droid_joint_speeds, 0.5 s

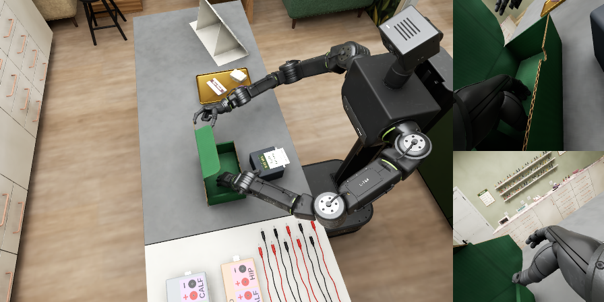R joints 32 36 -34 92 15 -26 112, 675 -184 151, 59 77 -26, 79 -61 1, 60, tips 12 3 105, 20 76 105, 5 76 105, -8 34 55, -18 32 50. L joints 76 26 -97 70 87 -36 -8, 615 51 14, 1 -1 -100, -63 78 -1, 46, tips 12 -11 104, 17 -71 105, 3 -69 105, -11 -70 102, -23 -72 92. Torso joints 692. Base. Camera 679 547 1156, -6 -50 -86, -98 20 -4

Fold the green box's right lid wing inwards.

[-0.14, -0.22, 0.11, 0.17, -0.37, -0.24, 0.11, 0.25, 0.000, 0.000, 0.000, 0.000, 0.000, 0.000, 0.000, 0.000, 0.000, 0.000, 0.000, 0.000, 0.000, 0.000, 0.000, 0.00, 0.00, 0.00, 0.00, 0.00, 0.00, 0.00, 0.44, 0.000, 0.000, 0.000, 0.000, 0.000, 0.000, 0.000, 0.000, 0.000, 0.000, 0.000, 0.000, 0.000, 0.000, 0.000, 0.000, 0.000, 0.000, 0.000]
